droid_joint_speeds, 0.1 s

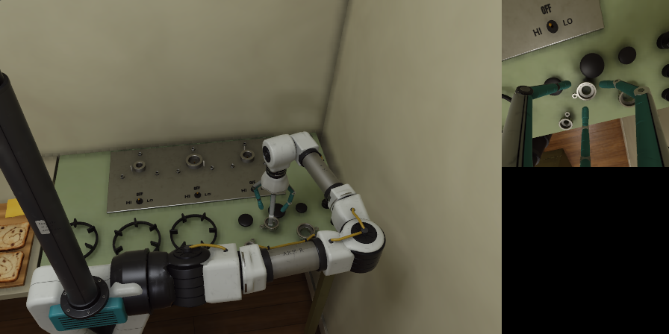R joints 60 92 -59 106 -90 87 -30, 394 -471 63, 0 0 -100, -71 -70 0, 65, tips 0 -40 199, 34 19 199, -33 19 199. Torso joints 339. Base. Camera -444 -243 1227, 66 -12 -74, -15 -99 3

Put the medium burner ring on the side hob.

[-0.11, -0.01, -0.08, 0.00, -0.06, -0.18, 0.08, 0.70, 0.000, 0.078, -0.012, -0.096, -0.055, -0.024, 0.093, -0.053, -0.024, 0.000, 0.000, 0.000, 0.00]
